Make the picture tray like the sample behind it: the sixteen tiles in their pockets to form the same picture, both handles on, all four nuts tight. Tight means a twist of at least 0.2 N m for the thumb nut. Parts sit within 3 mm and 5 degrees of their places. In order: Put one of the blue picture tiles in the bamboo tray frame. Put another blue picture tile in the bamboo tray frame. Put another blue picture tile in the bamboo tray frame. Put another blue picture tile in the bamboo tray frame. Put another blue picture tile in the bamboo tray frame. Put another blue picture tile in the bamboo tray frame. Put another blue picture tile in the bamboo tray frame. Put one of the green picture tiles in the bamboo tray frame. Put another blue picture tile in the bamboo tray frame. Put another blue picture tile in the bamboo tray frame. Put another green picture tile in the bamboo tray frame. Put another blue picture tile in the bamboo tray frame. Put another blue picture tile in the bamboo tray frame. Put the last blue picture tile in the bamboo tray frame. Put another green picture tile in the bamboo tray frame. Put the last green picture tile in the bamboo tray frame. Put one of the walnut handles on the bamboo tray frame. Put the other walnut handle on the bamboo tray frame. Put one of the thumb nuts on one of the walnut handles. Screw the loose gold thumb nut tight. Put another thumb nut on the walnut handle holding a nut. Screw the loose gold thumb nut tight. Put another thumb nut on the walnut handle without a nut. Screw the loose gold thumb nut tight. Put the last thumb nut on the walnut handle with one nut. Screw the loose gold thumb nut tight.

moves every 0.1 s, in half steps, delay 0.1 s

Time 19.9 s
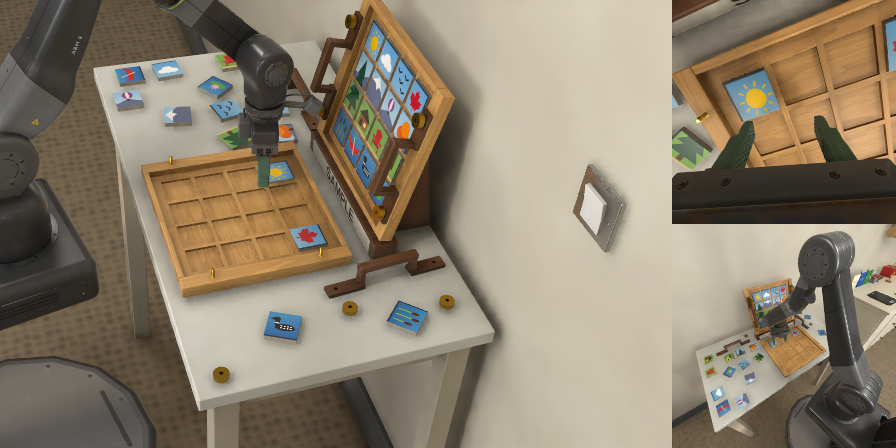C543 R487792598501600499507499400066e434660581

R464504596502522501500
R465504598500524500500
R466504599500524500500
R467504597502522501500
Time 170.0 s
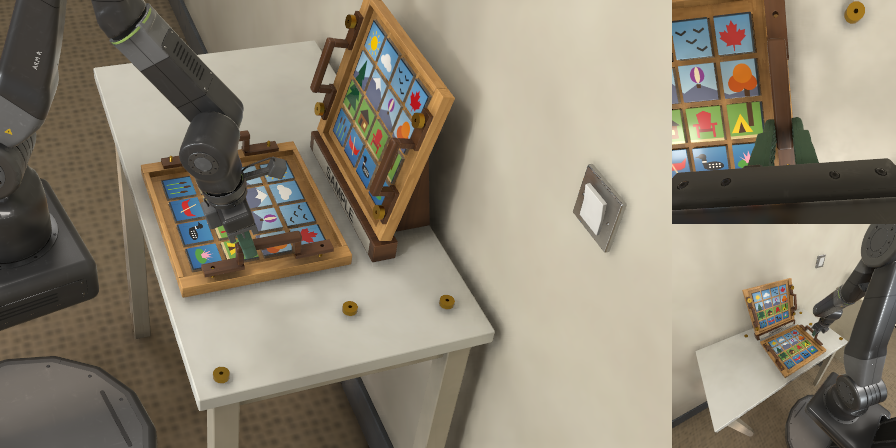C543 R487785536526596509534500406017e426650546

hold
R500506500500502500500
R501508498
R501510498499502502500
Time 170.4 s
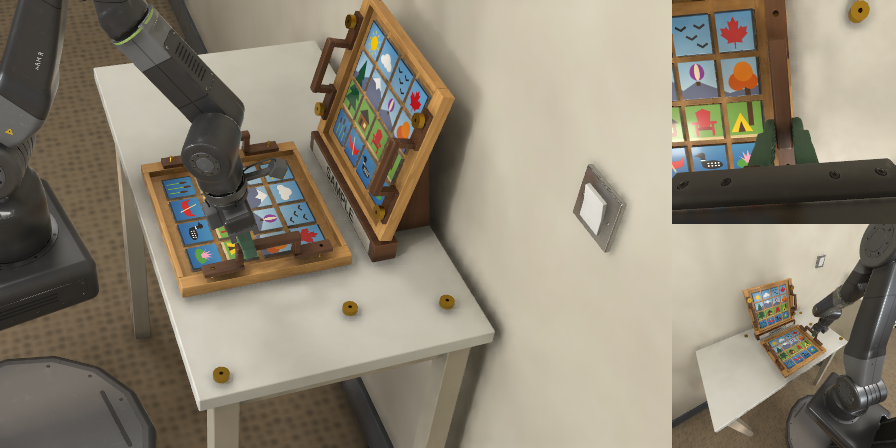C543 R487786536525596509535500406017e427650546

R500514500
R500518500
R500516500
R500512500
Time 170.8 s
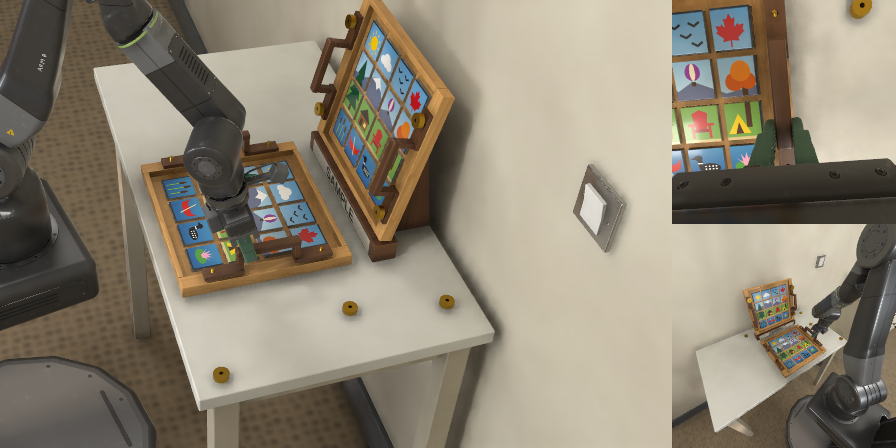C543 R487788536524597509535500406017e429651546

hold
hold
R498506499500500500515
hold
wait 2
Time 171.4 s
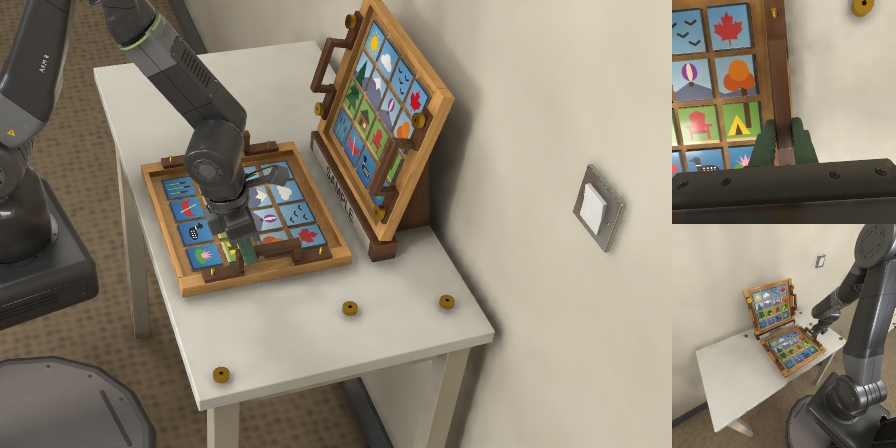C543 R487789536524597509535500406017e430652546

hold
hold
R499500502
R501486503
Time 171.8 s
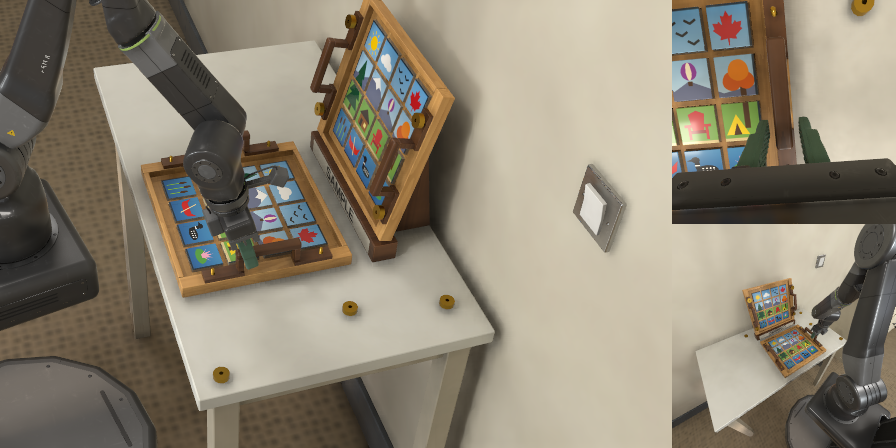C543 R487789536524597509535500406032e430652546

R506470501500500500510
R526454497500496500500
R549444494499494502500
R571452494497490501500
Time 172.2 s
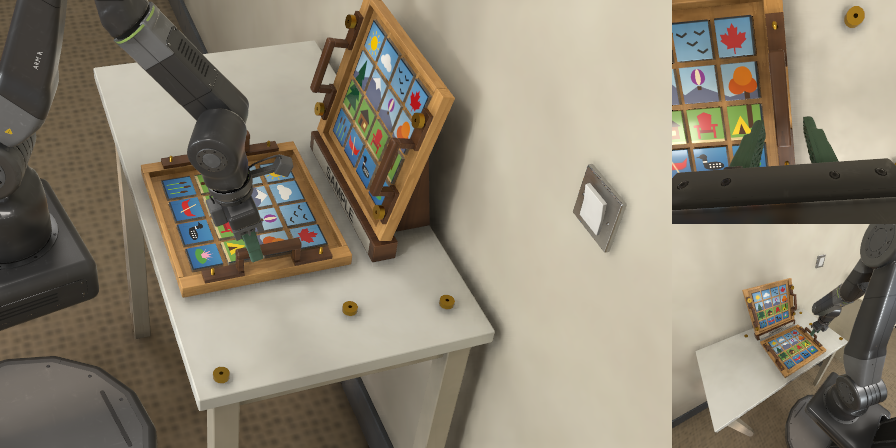C543 R489782536524597509536500407042e425649546

R590470492496484503500
R599488492498482504500
R602500491499482502500
R602504491497482501500
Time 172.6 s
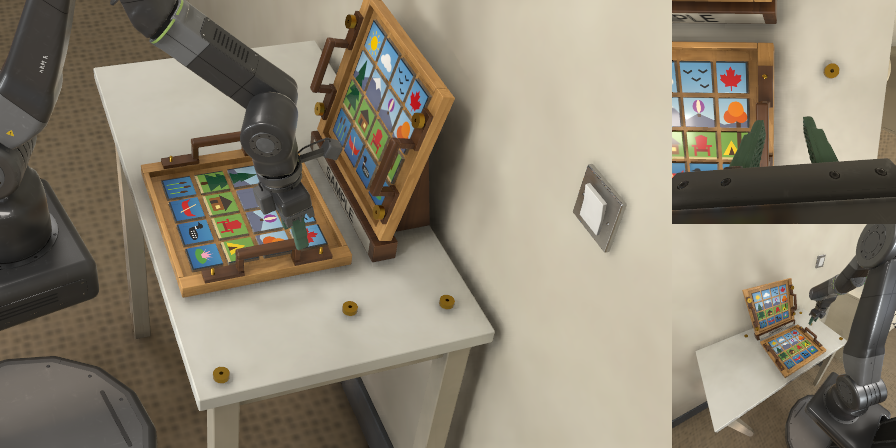C543 R508774534521597510546499411042e432652545

R602504491497482501500
R601504492499482502500
R601504492499482502500
R600504490497482501500
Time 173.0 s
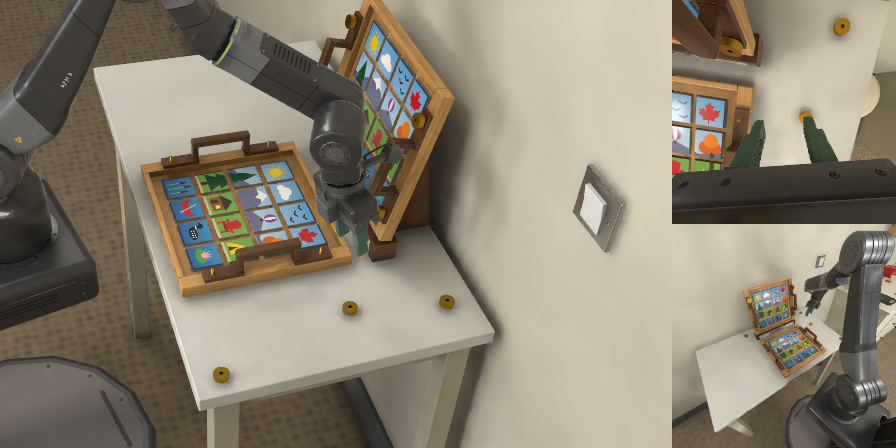C543 R531774533517598511558499418042e448662544

R600504490497482501500
R599510492500482500500
R596522493500482500500
R586546492500482500500
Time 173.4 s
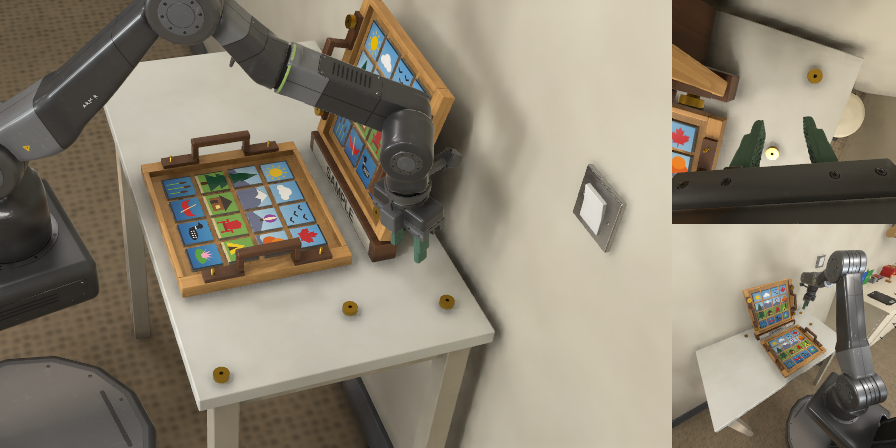C543 R554775531514598512569499427042e464677543

R569568495500482500500
R546576497500484500500
R525574499498486499500
R509558500498490499500
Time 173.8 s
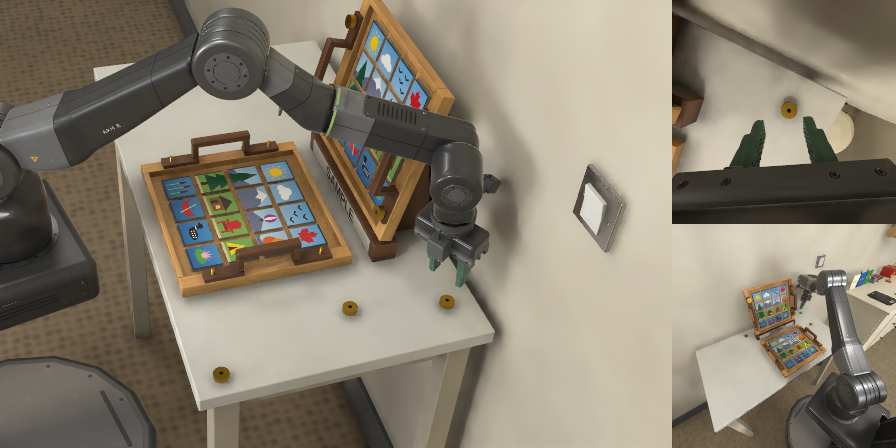C543 R570788529511598514578500437042e479697541

R499538502500494500500
R497516501
hold
hold
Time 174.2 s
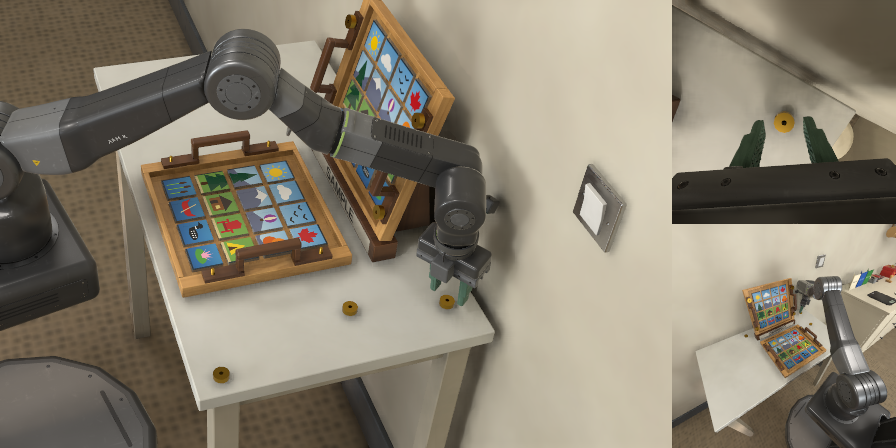C543 R571797529510599514581500442042e482703541

hold
hold
R496500500
R496500500
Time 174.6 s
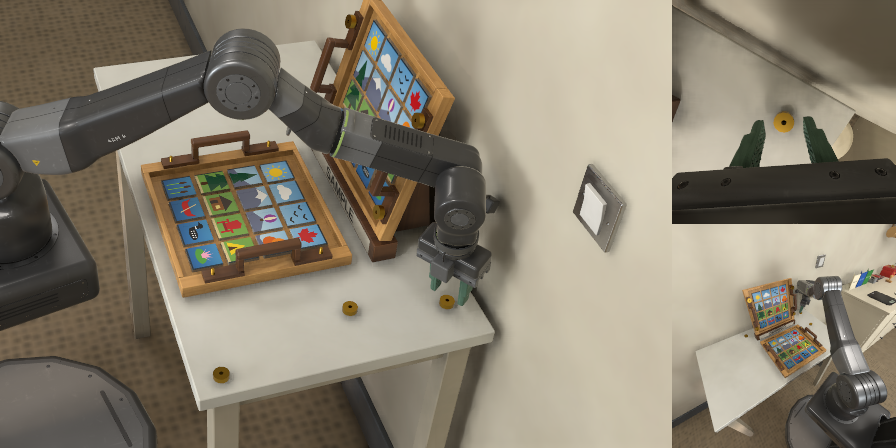C543 R571796529510599514581500442042e482703541

hold
R497500501
hold
hold
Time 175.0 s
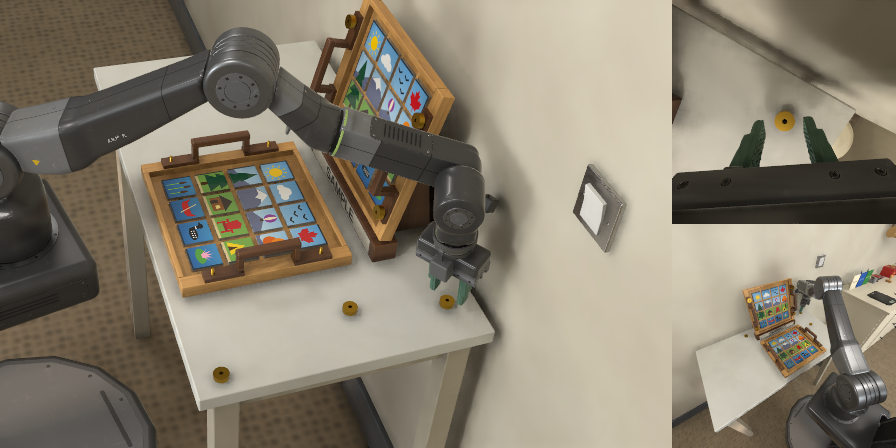C543 R571796529510599514581500442042e482702541

R497522501
R499538502
R499532502
R498516499
hold
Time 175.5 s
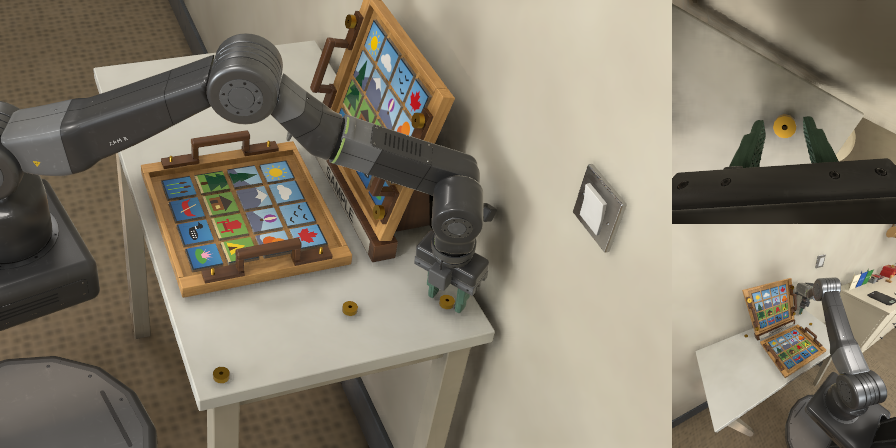C543 R571801529510599514581500442042e483705541

R497502501
R499500502501500498471
hold
hold
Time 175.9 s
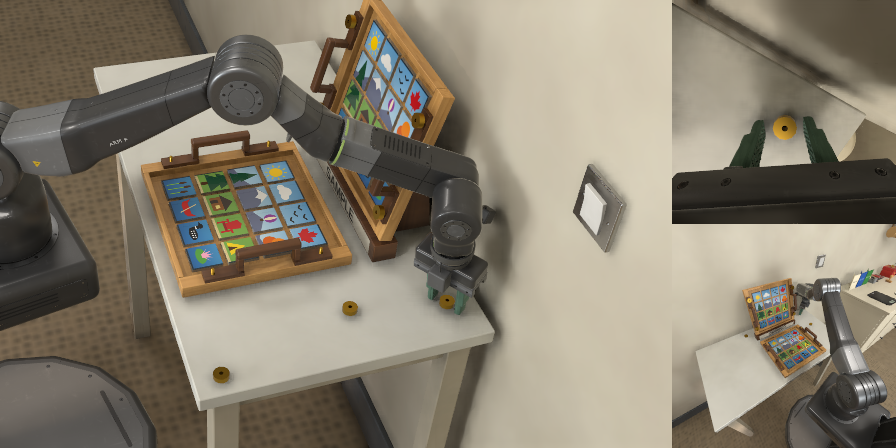C543 R571802529510598514581500442042e483705541

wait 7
R497504501
hold
hold
R497486501
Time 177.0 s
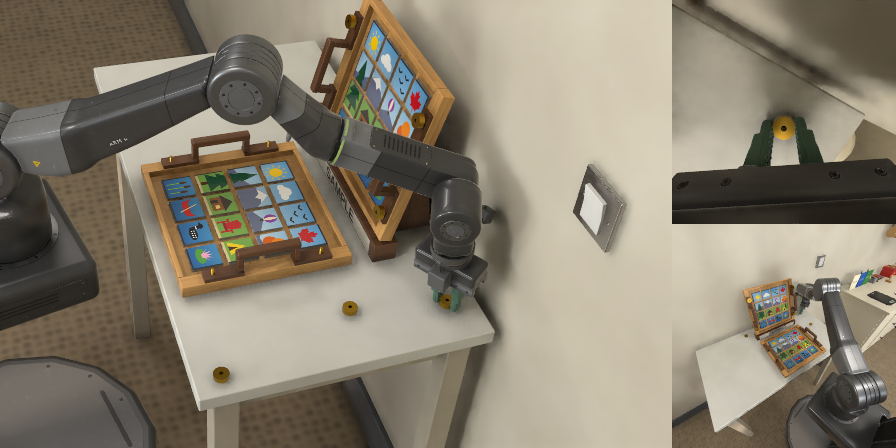C543 R571802529510598514581500442023e483705541

R492466498
R471446491
R445438485
R422446487
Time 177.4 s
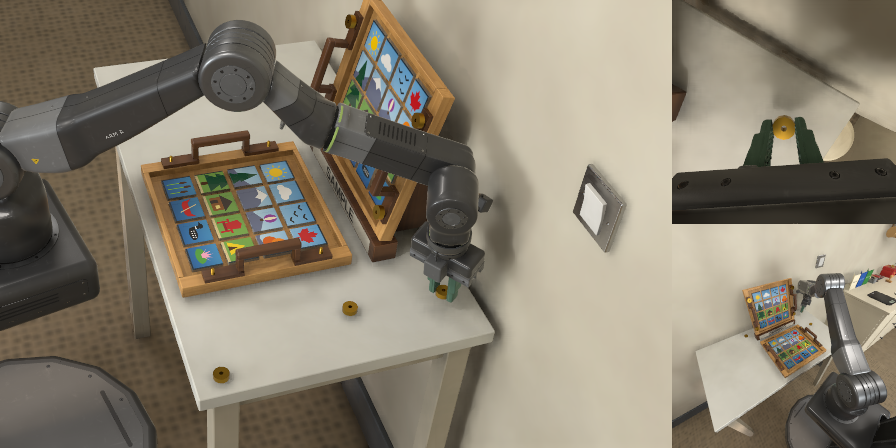C543 R567793528511598514581500442023e480699540

R403466494
R397484507
R397494522499498502500
R401502542499492502500
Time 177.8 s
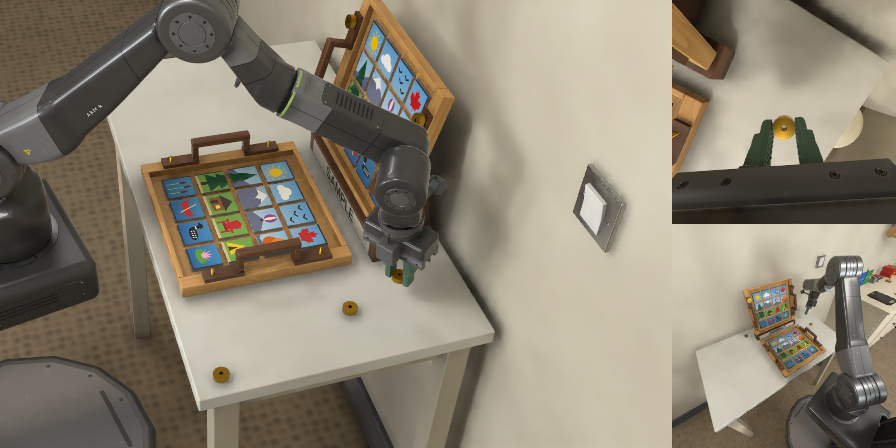C543 R546787528511598514581500442023e467680540

R407502556499488502500
R417502569499486502500
R424502577500484500500
R432504583500482500500
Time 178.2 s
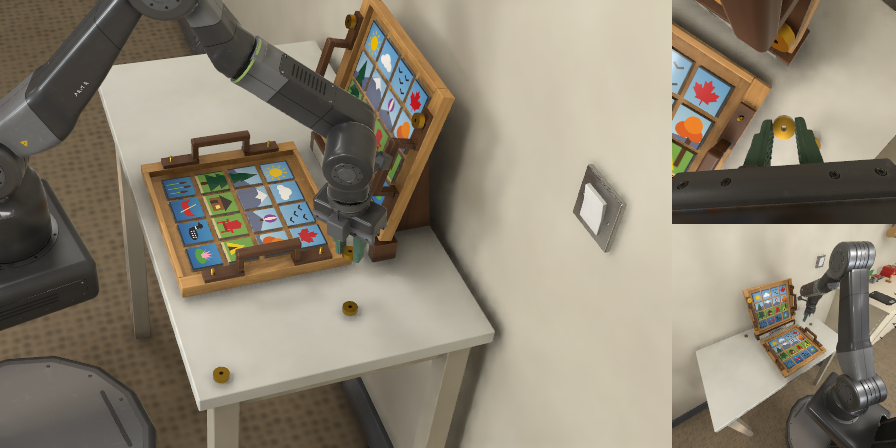C543 R526786541509599515586500449023e455668546

R438504588499482502500
R446502592499484502500
R449502593500484500500
R452504597502482501500
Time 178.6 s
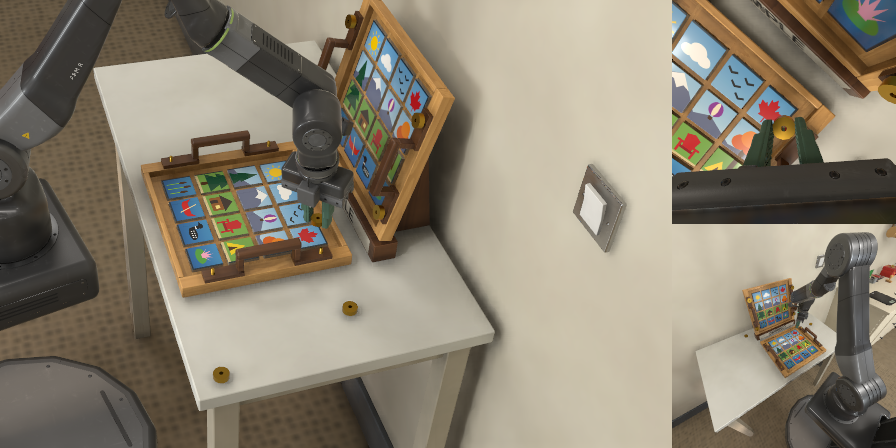C543 R513786561507599515592499461023e447662556

R454504598502482501500
R458502598500484500500
R460502598500484500500
R459504600502482501500
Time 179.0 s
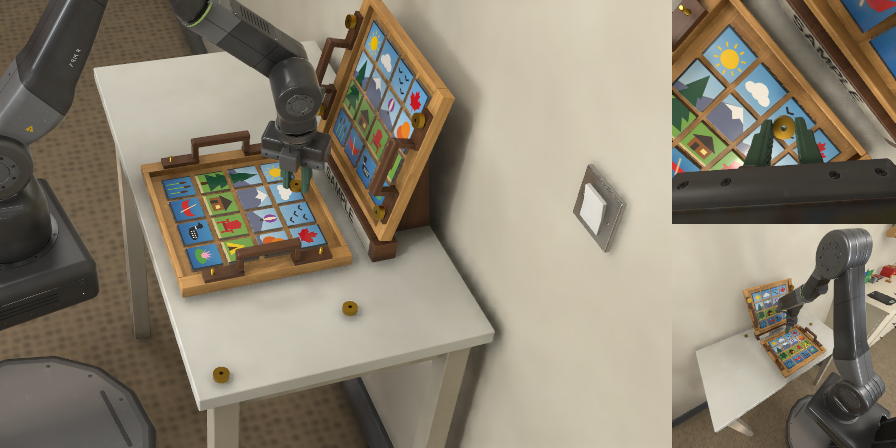C543 R504786582505599515596499474023e441659566

R462504599502482501500
R464502600502484501500
R465502598502484501500
R466504590502484501500
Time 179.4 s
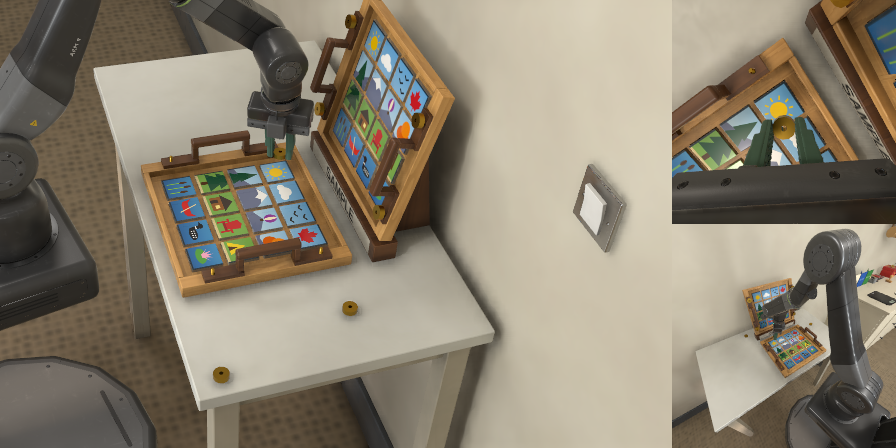C543 R495786605502599516599500486023e436659576

R470506577502484501500
R481512549503490499500
R492520521501494498500
R498516504500498500500
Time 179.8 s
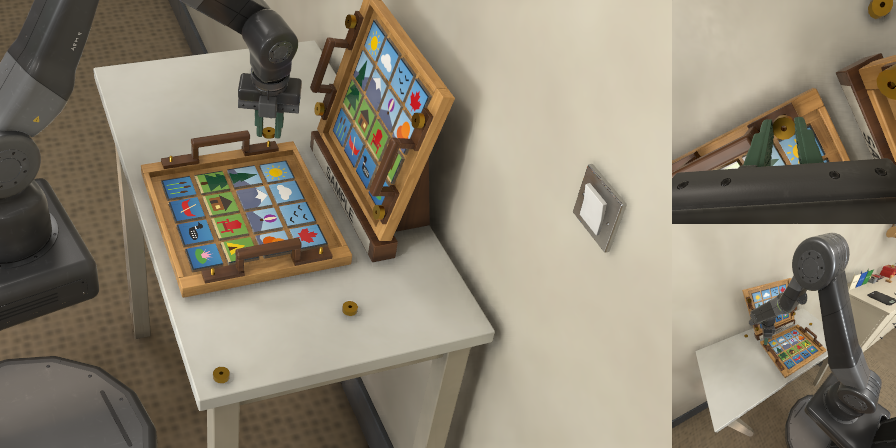C543 R490788619501599517600500496023e433661584

hold
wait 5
R501504498
hold
R498504499
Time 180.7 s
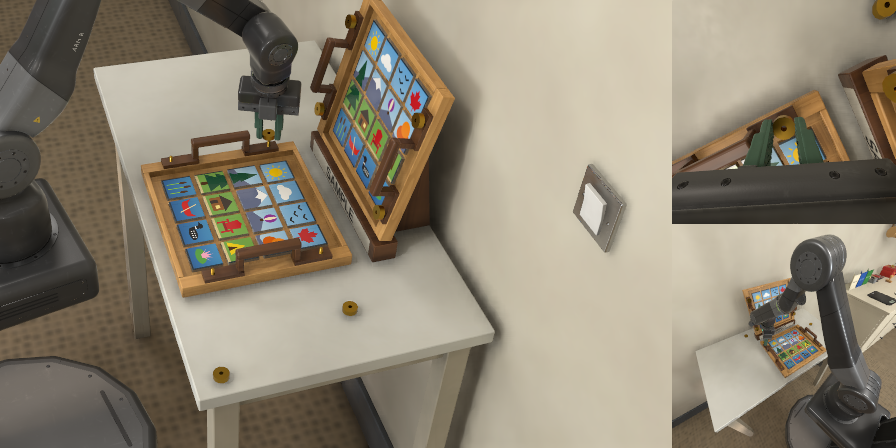C543 R490789619501599517600500497023e434662585

hold
R498504499
R500510500
R500514500
R499514502
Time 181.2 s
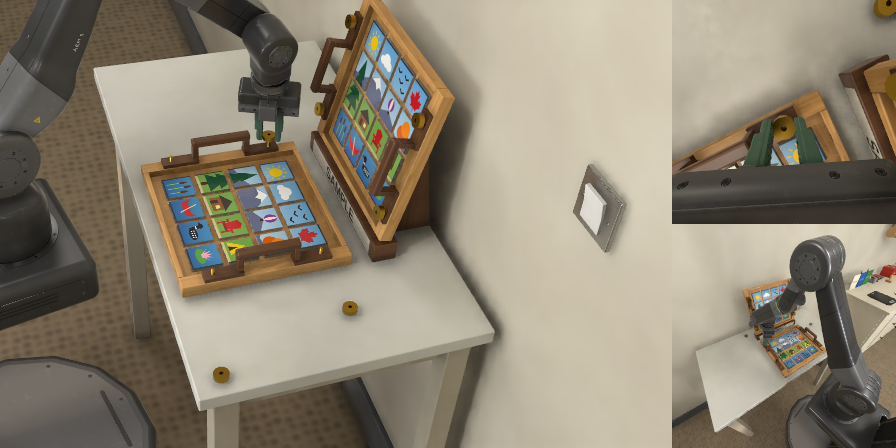C543 R490790619501599517600500497023e434662585

R498512499
R498512499
R500512500
hold
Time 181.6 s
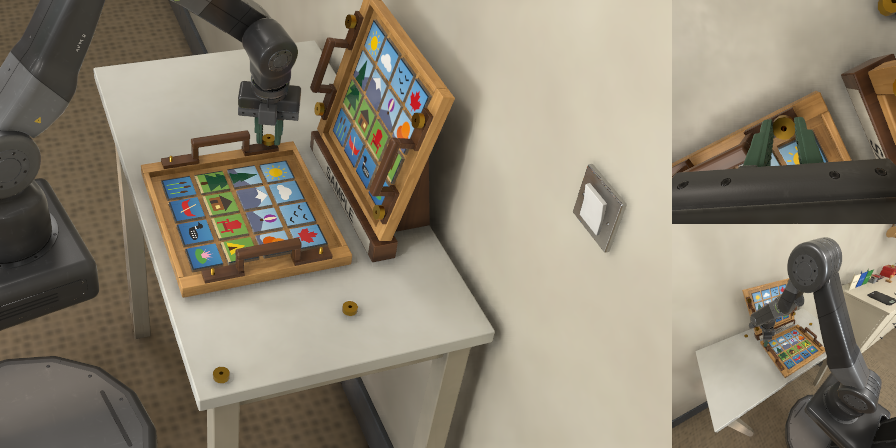C543 R490792619501599517600500497023e435663586

hold
R498506499500500500514
R498506499500500500510
hold
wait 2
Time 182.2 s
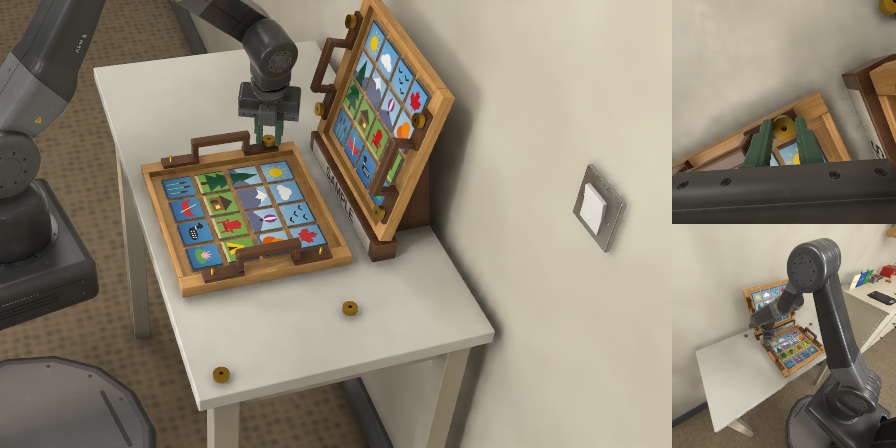C543 R490793619500599517600500497035e435663586

hold
R501502498498494499500
R501504498494468495500
R498506499488442492500
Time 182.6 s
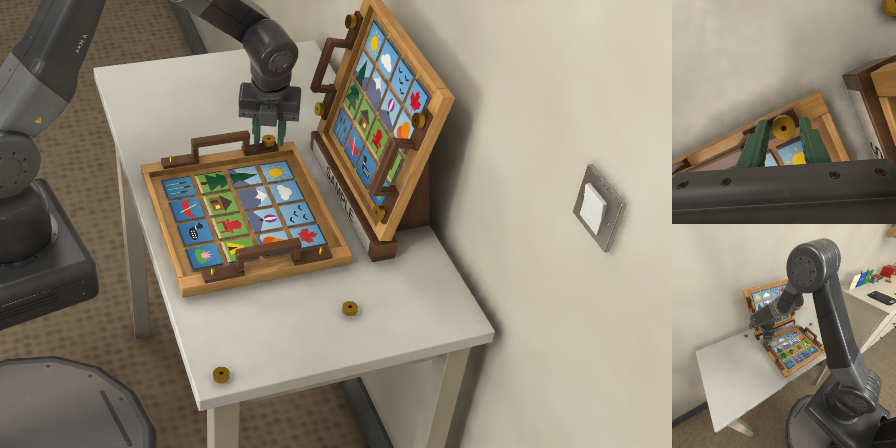C543 R490793619500599516600499502033e436664587

R497504501486430493500
R500504500486426493500
R501504498486426496500
R498504499486432498480
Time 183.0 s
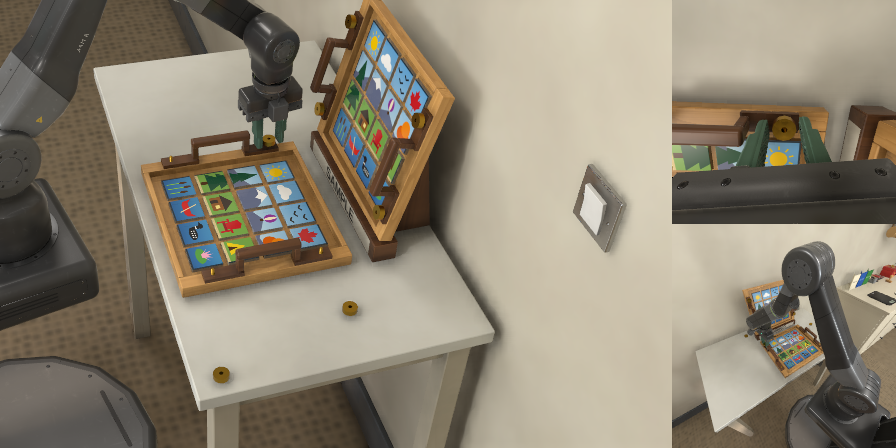C543 R490793619500600505584497554033e435665590

R498504499492458498500
hold
hold
R501504498500500500500
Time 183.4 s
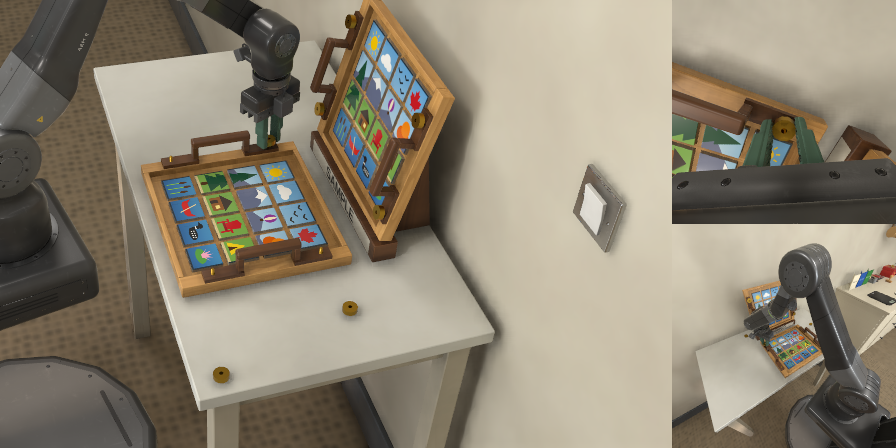C543 R490793619500600500568500573024e435666592

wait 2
R498504499500546500500
R498504499500592500500
R498504499500606500500
R499504497500606500500
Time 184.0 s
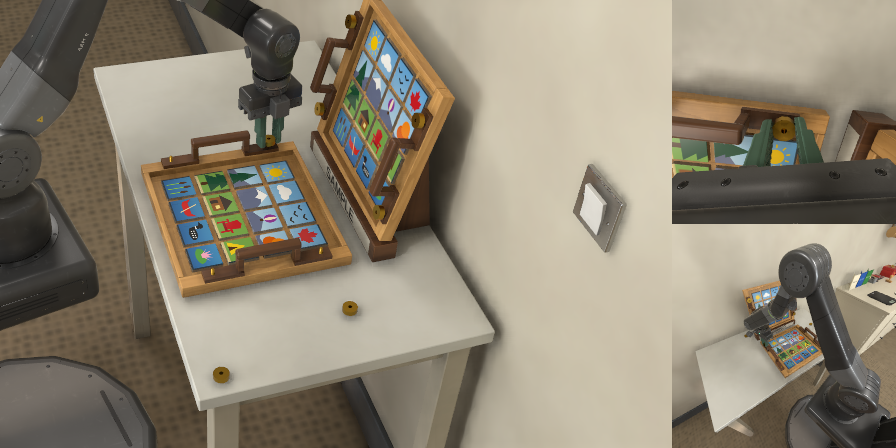C543 R490793619500600500589500546023e435666592

R499504497500608500500
R499504497500608500500
R498504499500608500500
R498504499499608502500
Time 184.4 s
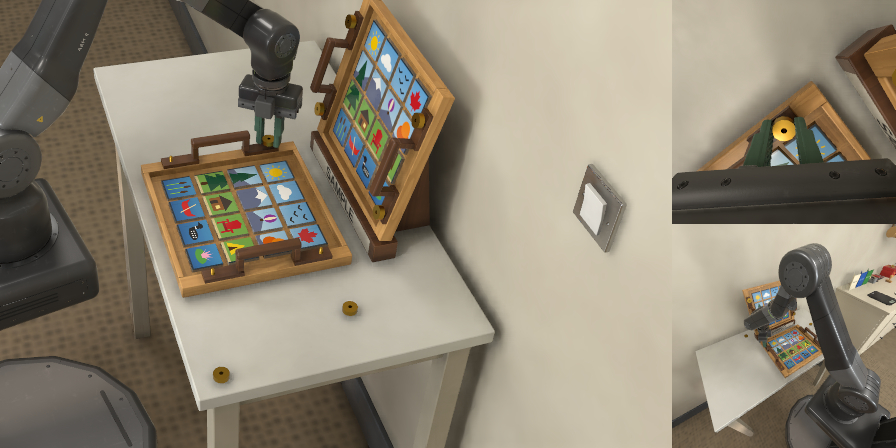C543 R490793619500600500594500466023e435666592

R498504499499606502500
R498504499500606500500
R498504499500608500500
R498504499500608500500
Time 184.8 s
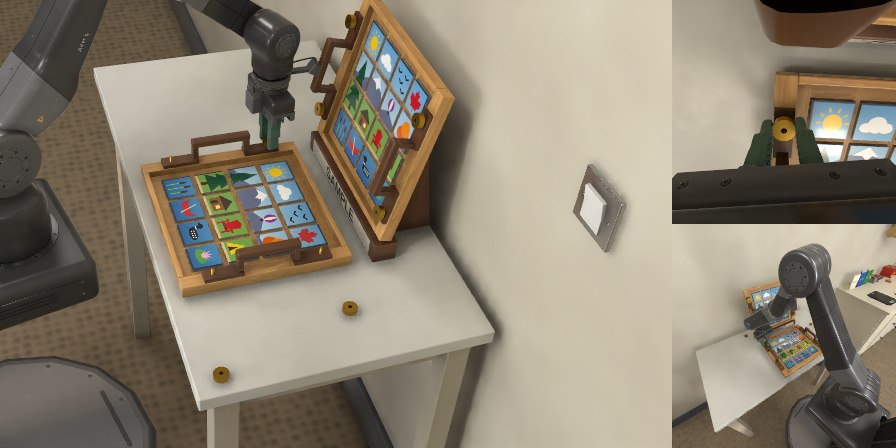C543 R490793619500600500539500408023e435666592

R498504499500608500500
R498504499500608500500
R498504499500608500500
R498504499500608500500
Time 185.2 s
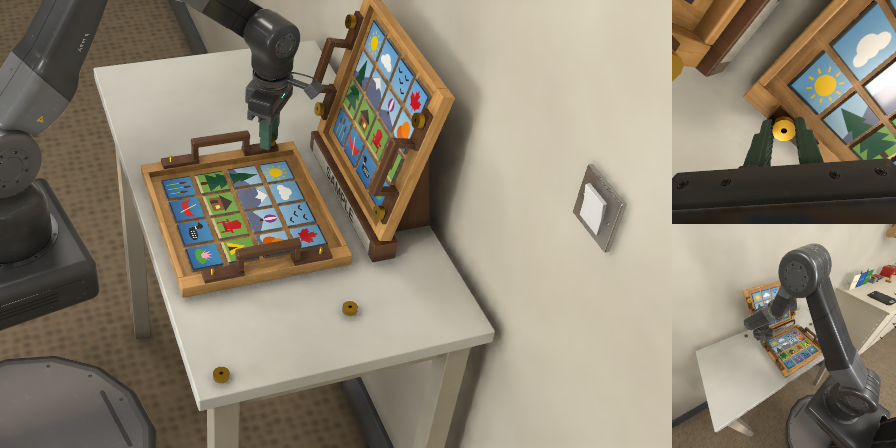C543 R490793619500600500458500409023e435666592

R498504499500606500500
R498504499500606500500
R498504499500608500500
R498504499500608500500
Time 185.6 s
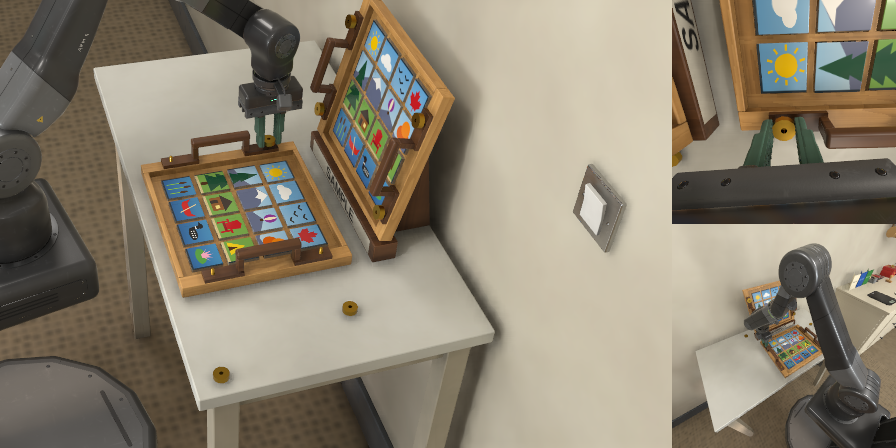C543 R490793619500600500405500470023e435666592

R498504499500608500500
R498504499500600500514
R498504499500562500510
hold
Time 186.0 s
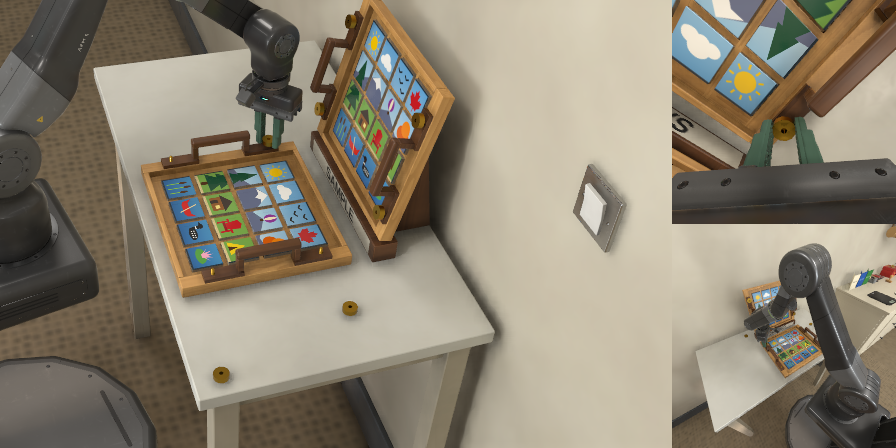C543 R490793619500600500412500548023e435666592

hold
R500504500
R500504500500500500500
R500502500500492500500
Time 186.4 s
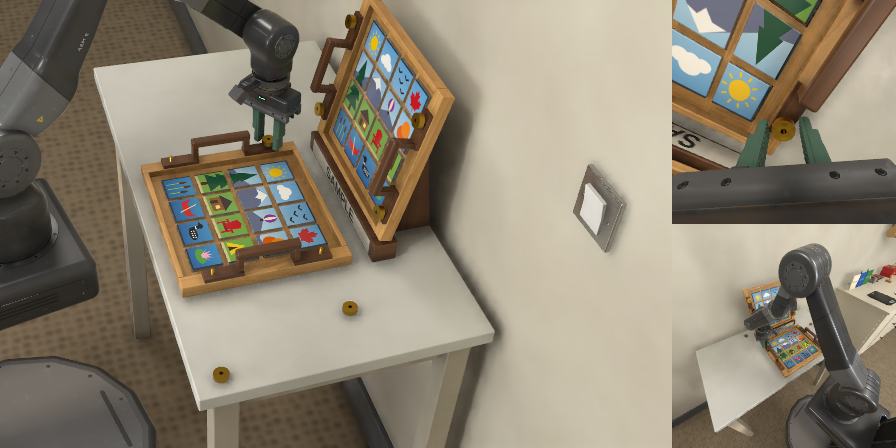C543 R490794619500600500417500556033e435666592

R500502500500452500500
R498504499500412500500
R498504499500394500500
R500504500500390500500
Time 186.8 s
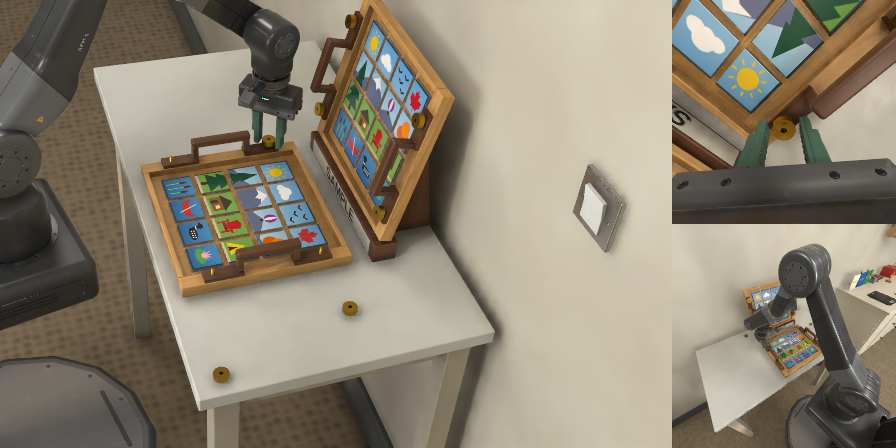C543 R490793619500600500403500523033e435666592

R501502498500390500500
R499502497500390500500
R498504499500390500500
R498504499500390500500
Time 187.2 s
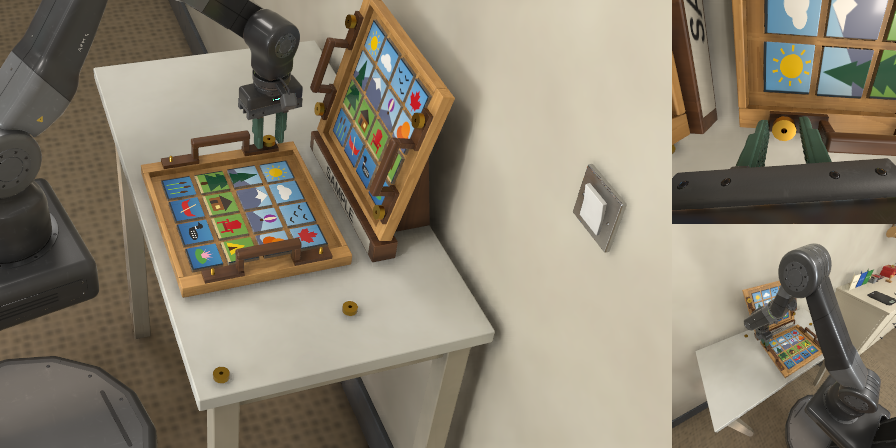C543 R490793619500600500418500443033e435666592

R500504500500390500500
R500502500500392500500
R498504499499392502500
R498504499500390500500
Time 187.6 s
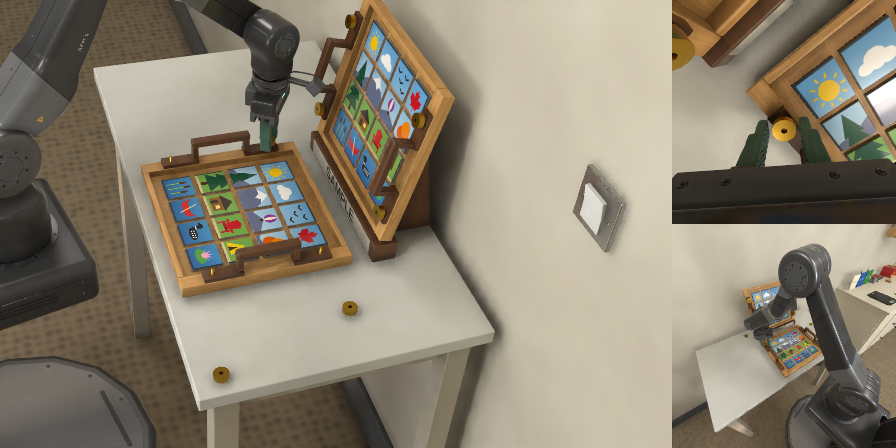C543 R490793619500600500489500401033e435666592

R500504500500390500500
R499502497500390500500
R498502499500390500500
R500502500500390500500
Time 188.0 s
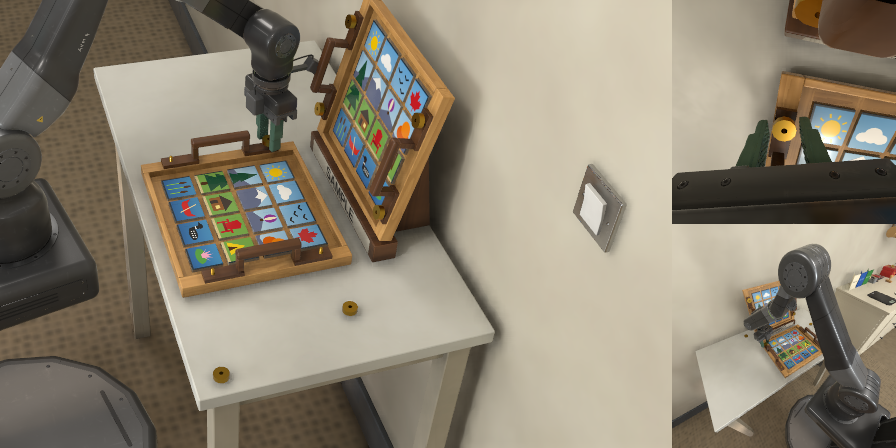C543 R490794619500600500567500426033e435666592

R500504500500390500500
R499504497500390500500
R498504499500390500500
R500504500500390500500
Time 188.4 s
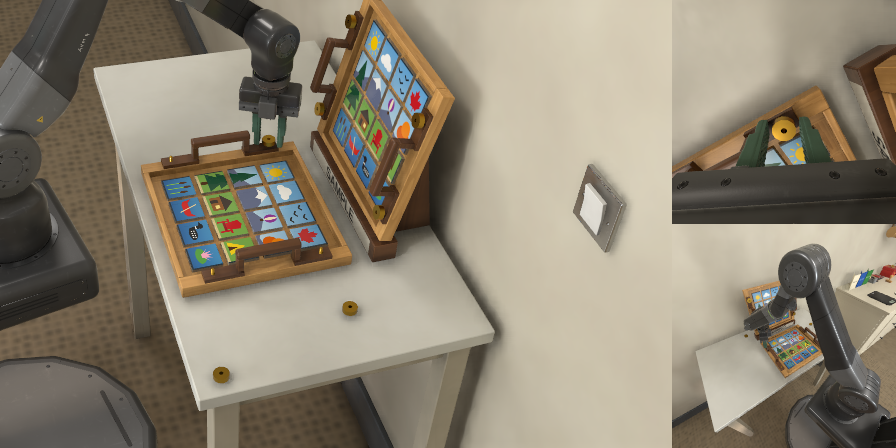C543 R490793619500600500600500501033e435666592

R500504500500390500500
R498502499500398500480
R498502499500438500500
R498504499500480500500
